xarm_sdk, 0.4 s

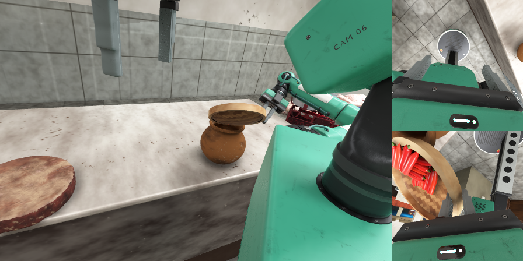R 166 -598 295, 25 72 -64, -92 -3 -39, 20. L 347 -9 573, 0 0 -100, 0 -100 0, 110. Camera 180 236 629, 27 -83 -48, -92 -37 12
right.set_servo_cartesian([166.4, -597.6, 294.6, -148.4, 41.2, -66.3])
right.set_gripper_position(152)
left.set_servo_cartesian([347.4, -8.8, 573.1, 180.0, 0.1, 0.1])
left.set_gripper_position(850)

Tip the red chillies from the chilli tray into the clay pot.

right.set_servo_cartesian([176.6, -605.3, 307.4, -147.4, 54.3, -68.6])
right.set_gripper_position(0)
left.set_servo_cartesian([347.6, -9.5, 572.9, 180.0, 0.0, 0.0])
